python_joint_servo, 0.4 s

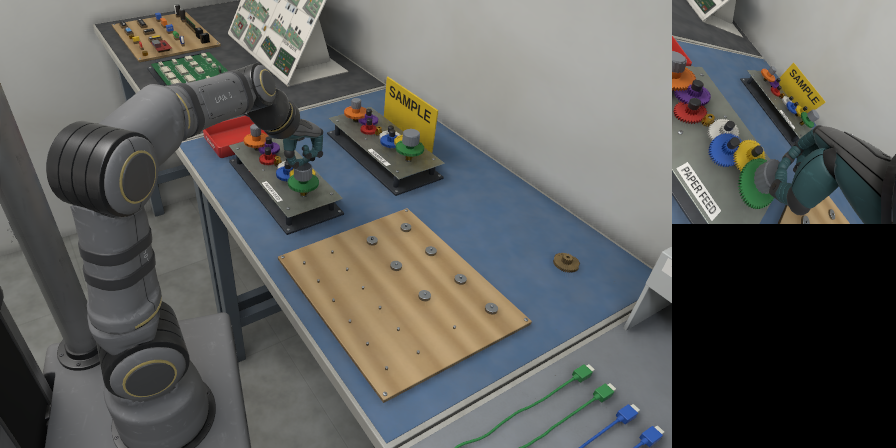R joints -11 -1 43 106 -24 45 43, 349 330 101, 0 0 -100, 91 40 0, 0, tips 15 33 90, 16 42 91, 5 37 57. Torso joints 362. Base. Camera 179 -505 669, 20 74 -64, 97 -25 1
arm.servo_j([-0.189, -0.023, 0.750, 1.852, -0.424, 0.778, 0.750])
arm.gripper.move(0.000)
arm.move_thumb(0.015, 0.033, 0.090)
arm.move_index(0.016, 0.042, 0.091)
arm.move_middle(0.005, 0.037, 0.057)
torso.move(0.362)
base.move(0.000, 0.000, 0.000)

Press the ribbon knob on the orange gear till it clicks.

arm.servo_j([-0.193, -0.018, 0.753, 1.836, -0.429, 0.793, 0.752])
arm.move_thumb(0.015, 0.036, 0.089)
arm.move_index(0.016, 0.040, 0.090)
torso.move(0.363)
